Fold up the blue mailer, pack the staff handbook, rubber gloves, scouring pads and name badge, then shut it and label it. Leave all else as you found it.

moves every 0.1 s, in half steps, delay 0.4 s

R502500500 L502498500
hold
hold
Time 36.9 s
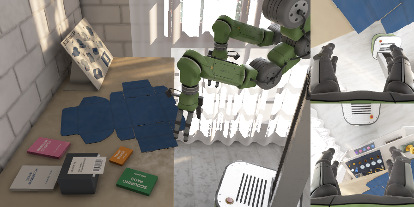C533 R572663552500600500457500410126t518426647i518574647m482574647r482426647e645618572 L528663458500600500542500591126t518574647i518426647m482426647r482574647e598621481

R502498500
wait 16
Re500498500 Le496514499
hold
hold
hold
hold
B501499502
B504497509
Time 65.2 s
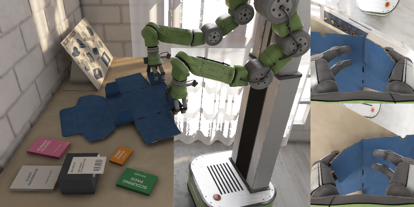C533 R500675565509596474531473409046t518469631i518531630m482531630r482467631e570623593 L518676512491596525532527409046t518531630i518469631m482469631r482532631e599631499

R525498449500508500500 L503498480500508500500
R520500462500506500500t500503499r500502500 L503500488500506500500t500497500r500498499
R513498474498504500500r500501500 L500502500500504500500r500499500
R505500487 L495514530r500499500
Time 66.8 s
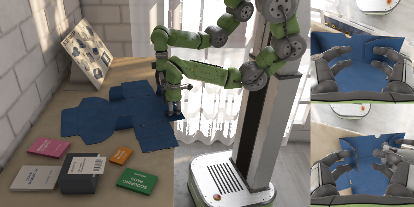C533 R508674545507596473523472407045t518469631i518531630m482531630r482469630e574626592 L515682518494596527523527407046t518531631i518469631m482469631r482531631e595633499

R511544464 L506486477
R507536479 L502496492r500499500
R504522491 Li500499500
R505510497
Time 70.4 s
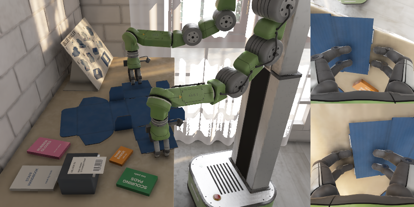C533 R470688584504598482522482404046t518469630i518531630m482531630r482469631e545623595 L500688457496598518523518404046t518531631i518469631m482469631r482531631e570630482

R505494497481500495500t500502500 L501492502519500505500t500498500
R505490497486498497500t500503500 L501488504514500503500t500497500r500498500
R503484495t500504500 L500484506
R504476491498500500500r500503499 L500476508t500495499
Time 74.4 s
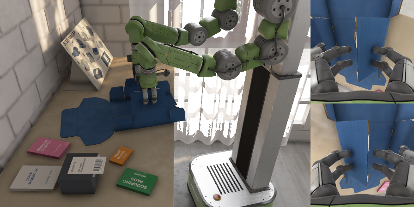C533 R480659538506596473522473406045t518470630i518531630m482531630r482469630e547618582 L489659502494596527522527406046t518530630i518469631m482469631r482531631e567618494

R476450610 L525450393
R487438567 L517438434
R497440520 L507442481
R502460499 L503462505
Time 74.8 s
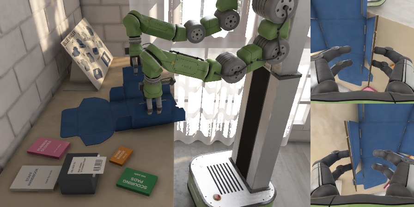C533 R475657561506596473522472407046t518469631i518531630m482531630r482469631e546616590 L494657480494596528522528407046t518531630i518469631m482469631r482531631e569617487

hold
hold
hold
hold
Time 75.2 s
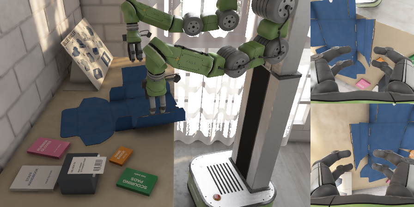C533 R473646569506596473522472406046t518469631i518531630m482531630r482469631e543608592 L496646472494596527522528407047t518531630i518469631m482469631r482531631e568609484

hold
hold
L504498499
hold
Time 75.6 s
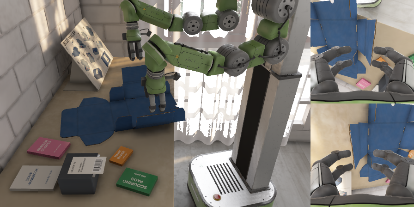C533 R473646569506596473522473406046t518469631i518531630m482531630r482469631e543608592 L496646472494596527522528406047t518531630i518469631m482469631r482531631e568609484

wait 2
R521502497501500511500t500504500i500495500m500495500r500505500e537502499 L498500522495500505500t500504505i500494507m500494507r500506507e511498515
R543506492505500522500e573528498 L493504546487500509500t500508510i500492510m500492510r500509510
R565510489507502531500t500504500i500495500m500495500r500505500 L492506566482500514500t500506509i500493509m500493509
R577514489511502532500t500505500i500495500m500495500r500505500 L491508578482498516500t500504505
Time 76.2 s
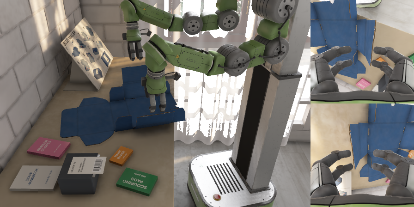C533 R473646569506596473522473406046t518469631i518531630m482531630r482469631e543608592 L496646472494596527522528406047t518531630i518469631m482469631r482531631e568608484

R579514489513502522500i500495500m500495500r500505499 L487508583483498508500
R579524491514502510500i500495500m500495500r500505499 L483520582486498497500t500504502
R574530492514502503500t500502499i500495500m500495500r500505500 L479524581490500489500t500501500
R572530493514504501500t500503499i500495500m500495500r500505500 L479526581491500487500t500499499
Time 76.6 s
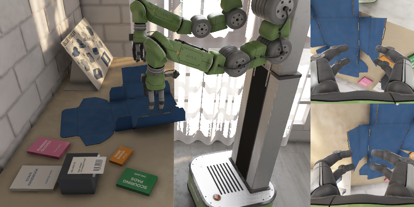C533 R482648567490597477525480405037t518473631i518526630m482526630r482474631e563617592 L494647481487598518520520404062t519539640i518460640m482460640r482540640e572614491

R574530494515504500500t500503499i500495500m500495500r500504500 L482524580491500487500t500499499
R576530492513502499500t500504500i500495500m500495500r500505500 L486522581490500489500
R573536488510500494500t500504500i500495500m500495500r500505500 L487528575492498490500
R568540484505500487500t500504500i500495500m500495500r500505500 L490536564494498492500
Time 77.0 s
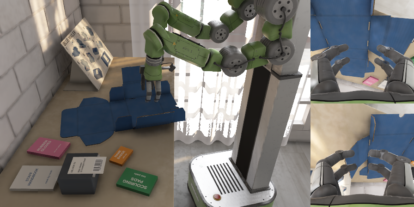C533 R498653566481597487525492403026t518477631i518520630m482520630r482480630e581621595 L490651499490599508522510403065t519541642i518460641m482460641r482540641e568614498

R563544481504500483500t500504500i500495500m500495500r500505500 L493556537497500495500
R559548480503500480500t500504500i500495500m500495500r500505500 L497574512
R541558484504500476500t500504500i500495500m500495500r500505500 L500584498
R519566490504500474500t500504500i500495500m500495500r500505500 L503582497
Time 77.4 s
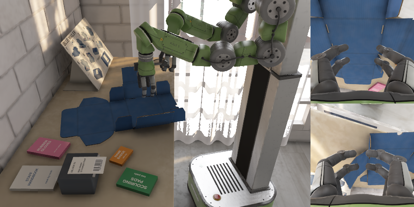C533 R515661564484599496523500403015t518483630i518513630m482513630r482487630e590623600 L486659516500600500523500403064t519540641i518460641m482460641r482540641e561613505

R505560495504500476500t500504500i500495500m500495500r500505500 L503568497
R500546498504500483500t500504500 L502552499
R500524500502500490500t500505500 L502542499
R500508500t500505500 L502538499
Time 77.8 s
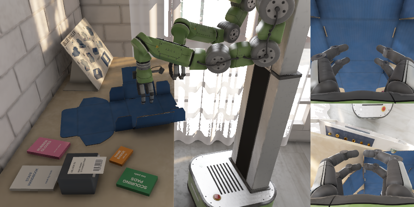C533 R524673561500600500523500403004t518488630i518508631m482508631r482492630e589625600 L486675518501600500523500403064t519540641i518460641m482460641r482540641e561620505

R490498498t500505500e489494493 L504534499
R479496495t500502498i500495497m500495497r500505497e480492489 L504532499
R471486493i500495497m500494497r500506497 L504536499
R469474492 Lt500499501i500499501m500499501r500499501
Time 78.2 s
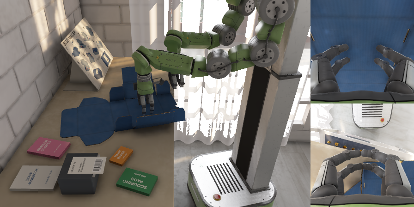C533 R524680561509600502523500403000t518492631i518505631m482506632r482493631e585626598 L486685518501600500523500403064t519540641i518460641m482460641r482540641e562623505

R463466491i500495498 Lm500498501
R453464488t500502499m500496498r500504498 Lt500499502i500498502r500499502
R441466487i500496498 Lt500498502
R434470485t500502499i500497498m500497498r500503498 Lm500498502r500498502
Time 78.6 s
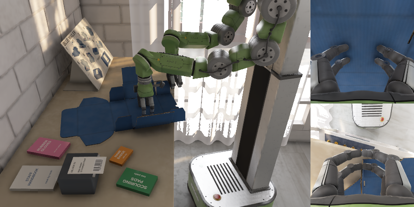C533 R521678560508600502523500403000t518492630i518505631m482505631r482494631e580624595 L485686518499600500523500403064t519541640i518461640m482461640r482541640e561623505

R428482484r500503498 Lm500498502
R426492483m500498498 Li500498502
R428504484r500502499 Li500498502m500497501
R434512485t500501499r500502499
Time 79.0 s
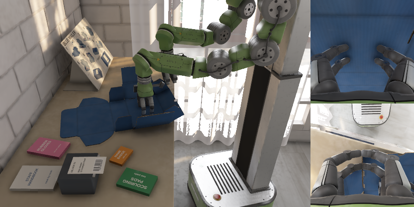C533 R511669557508600502523500403000t518492631i518504631m482505631r482494631e572620591 L485686518499600499523499403064t519540641i518461640m482461641r482540641e561623506

R443518488i500498498m500498499r500502499 Li500498502
R455520491 Lt499499501i500498503m500497502
R473516493r500502499 Li500497503
hold
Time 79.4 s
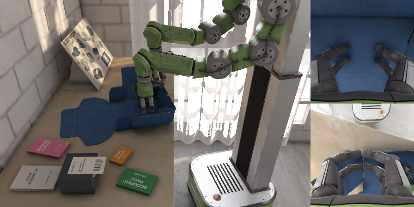C533 R498668554509600502523500403000t518492631i518504631m482506630r482494630e559619585 L485685518499600499523500403064t519540641i518460641m482461641r482540641e561623505

Rm500498499
Rm500499499 Lm500496501
R501504502r500501499
R537490509 Lr500499501
